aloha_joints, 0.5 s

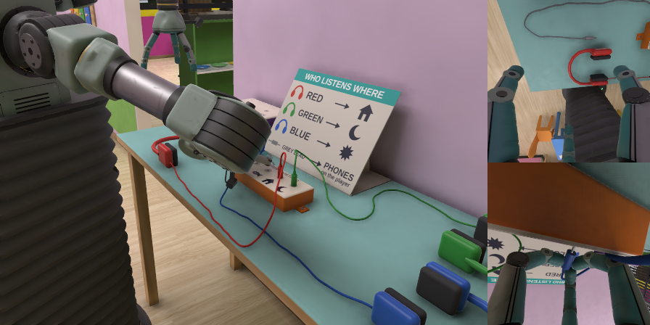R joints 4 76 -44 134 -1 -71 43, 452 -399 806, 90 -14 -40, 26 93 26, 9, tips 0 -15 132, 8 8 130, -9 8 131. L joints 104 2 -87 78 -117 119 -53, 488 -63 996, 0 0 -100, 0 -100 0, 142, tips 0 82 147, 71 -41 147, -71 -41 147. Torso joints 282. Camera -374 -880 1196, 77 50 -40, 55 -84 0
[1.817, 0.040, -1.517, 1.366, -2.042, 2.070, -0.923, 1.00, 0.000, 0.082, 0.147, 0.071, -0.041, 0.147, -0.071, -0.041, 0.147, 0.064, 1.328, -0.760, 2.335, -0.018, -1.242, 0.743, 0.07, 0.000, -0.015, 0.132, 0.008, 0.008, 0.130, -0.009, 0.008, 0.131, 0.282]

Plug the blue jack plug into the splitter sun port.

[1.817, 0.040, -1.517, 1.367, -2.042, 2.070, -0.923, 1.00, 0.000, 0.082, 0.147, 0.071, -0.041, 0.147, -0.071, -0.041, 0.147, 0.061, 1.338, -0.759, 2.354, 0.005, -1.257, 0.743, 0.00, 0.000, -0.004, 0.126, 0.001, 0.000, 0.124, 0.001, -0.001, 0.124, 0.282]
